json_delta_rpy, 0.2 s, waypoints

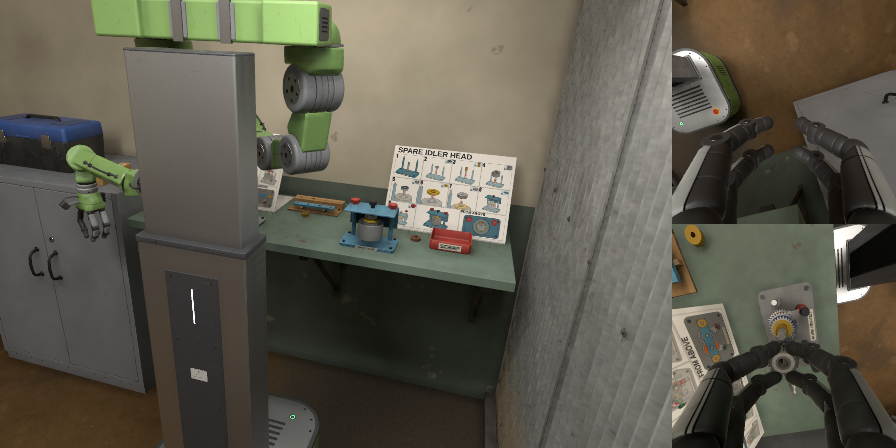R 404 186 156, 0 0 -100, -99 17 0, 4, tips 19 -11 145, 18 10 145, -18 9 144, -18 -10 145. L 146 572 -12, 0 0 -100, 34 94 0, 24, tips 19 20 146, 18 -20 147, -18 -20 147, -18 19 147. Base. Camera -989 -559 626, 89 25 -37, 28 -96 4

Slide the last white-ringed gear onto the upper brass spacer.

{"right": {"position": {"x": -0.3, "y": -8.2, "z": 0.2}, "grip": 0.00, "thumb": {"thumb_x": -0.6, "thumb_y": 5.6, "thumb_z": -2.3}, "index": {"index_x": 0.0, "index_y": -9.8, "index_z": -4.4}, "middle": {"middle_x": 0.0, "middle_y": -8.7, "middle_z": -4.0}, "ring": {"ring_x": 0.0, "ring_y": 10.3, "ring_z": -4.7}}, "left": {"position": {"x": 0.1, "y": -0.1, "z": 0.1}, "rotation": {"roll": 0.1, "pitch": 0.0, "yaw": 0.0}, "thumb": {"thumb_x": -0.8, "thumb_y": 0.2, "thumb_z": 0.2}, "index": {"index_x": 0.0, "index_y": -0.1, "index_z": -0.1}, "middle": {"middle_x": 0.0, "middle_y": -0.2, "middle_z": 0.3}, "ring": {"ring_x": 0.0, "ring_y": 0.4, "ring_z": 0.3}}, "base": {"forward": 0.1, "left": 0.2, "turn_left": 0.0}}
